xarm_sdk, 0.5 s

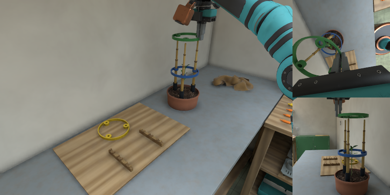R 535 -581 394, -1 -1 -100, -90 45 0, 4. Base. Camera 433 347 590, 33 -80 -50, -93 -37 -3
arm.set_servo_cartesian([534.7, -580.7, 393.8, 179.9, -0.4, -116.4])
arm.set_gripper_position(33)
base.move(0.0, 0.0, 0.0)

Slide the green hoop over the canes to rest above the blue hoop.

arm.set_servo_cartesian([535.0, -580.8, 344.9, 179.9, -0.4, -116.4])
arm.set_gripper_position(2)
